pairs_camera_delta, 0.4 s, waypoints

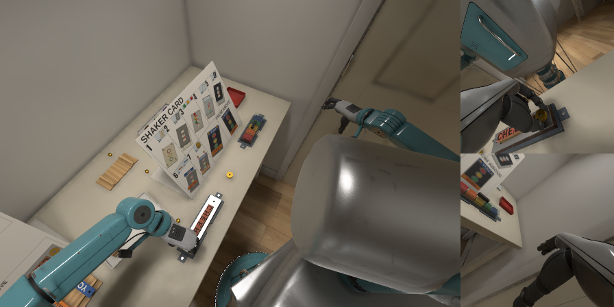R 406 -137 821, 1 18 98, -45 -88 17, 96, tips 15 -12 123, 21 106 124, 4 106 125. L -131 278 628, -5 54 84, -97 -22 9, 4, tips 4 -33 125, 26 -60 126, 7 -44 70. Base. Camera 1528, 4 -54 -84

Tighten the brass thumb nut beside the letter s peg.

R: position x=+0 y=+0 z=+0 thumb thumb_x=+0 thumb_y=+0 thumb_z=+0 index index_x=+0 index_y=+0 index_z=+0 middle middle_x=+0 middle_y=+0 middle_z=+0 | L: position x=+0 y=+0 z=+0 rotation rx=-0.1 ry=+0.1 rz=+0.0 grip=+1 thumb thumb_x=-5 thumb_y=+1 thumb_z=+0 index index_x=+5 index_y=-1 index_z=+0 middle middle_x=+0 middle_y=+0 middle_z=-1 | base forward=+0 left=+0 turn_left=+0.0
